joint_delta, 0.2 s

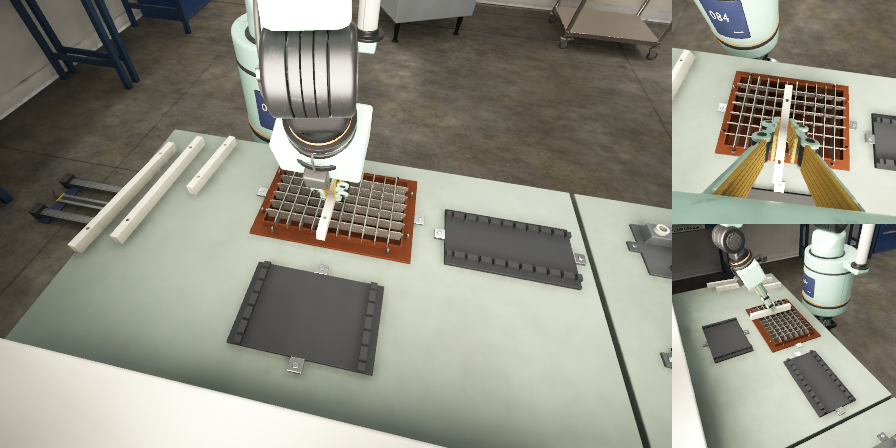R joints -22 38 124 12 41 11, 466 223 104, -42 -2 -91, 0 100 -2, 15. Torso joints 198. Camera 909 311 581, -60 -10 -79, -20 98 3

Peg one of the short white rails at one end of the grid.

R459505490544504504485
